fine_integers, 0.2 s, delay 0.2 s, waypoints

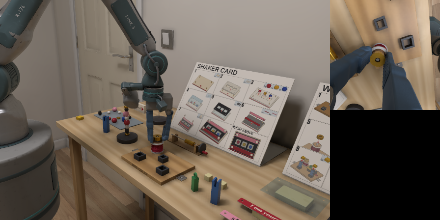R 476 -96 866, -1 -1 -100, -96 29 0, 28. Base. Camera 177 -872 1245, 38 87 -32, 92 -40 2
47647,-9624,86563,18619,-25186,21,2846,0,0,0

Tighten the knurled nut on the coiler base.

48752,-8576,86363,4616,-31086,12,0,26,5,0
